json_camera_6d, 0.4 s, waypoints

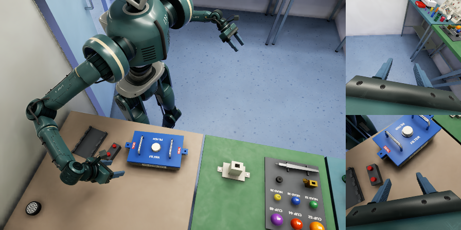R -239 221 913, 45 13 88, 77 45 -46, 68. L 375 -390 1245, 66 73 19, -61 67 -43, 57. Base. Camera 1840, -3 -55 -83
{"right": {"position": [-0.239, 0.221, 0.913], "rotation": [0.459, -0.883, -0.099, 0.766, 0.450, -0.458], "gripper": 0.068}, "left": {"position": [0.375, -0.390, 1.245], "rotation": [0.437, -0.171, -0.883, -0.610, 0.666, -0.430], "gripper": 0.057}, "base": [0.000, 0.000, 0.000]}

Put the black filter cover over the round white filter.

{"right": {"position": [-0.373, 0.280, 0.907], "rotation": [0.408, -0.898, 0.164, 0.870, 0.328, -0.367], "gripper": 0.068}, "left": {"position": [0.375, -0.390, 1.245], "rotation": [0.437, -0.171, -0.883, -0.610, 0.666, -0.430], "gripper": 0.057}, "base": [0.000, 0.000, 0.000]}
